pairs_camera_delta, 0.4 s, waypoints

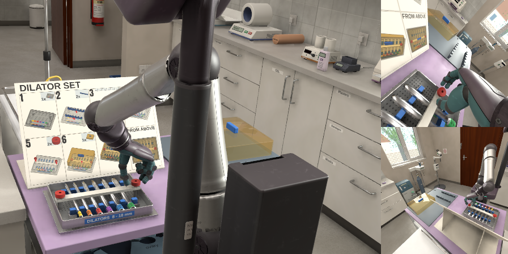R -152 144 1298, -8 93 37, 82 -14 55, 35, tips 15 22 124, 23 71 126, 6 72 126, -10 40 64, -22 40 57. Base. Camera 679, 8 -93 -36

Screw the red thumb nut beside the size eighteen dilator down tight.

position x=+2 y=-2 z=-1 rotation rx=+4.5 ry=-49.1 rz=-19.8 thumb thumb_x=+0 thumb_y=+0 thumb_z=+0 index index_x=+0 index_y=+0 index_z=+0 middle middle_x=+0 middle_y=+1 middle_z=+0 ring ring_x=+0 ring_y=+0 ring_z=+2 little little_x=+0 little_y=+0 little_z=+2 | base forward=+0 left=-1 turn_left=+0.0
